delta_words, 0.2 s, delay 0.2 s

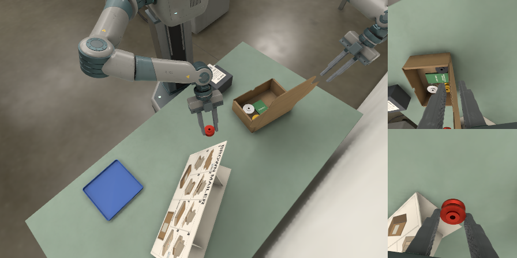R 26 878 461, 12 91 -39, 95 0 30, 45. L 504 765 636, -45 88 -16, 51 12 -85, 24. Base. Camera 1000, -4 88 47, 100 5 0

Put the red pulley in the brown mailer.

R right 101 up 10 away 74 ccw 3 close 9 L right 0 B500500500
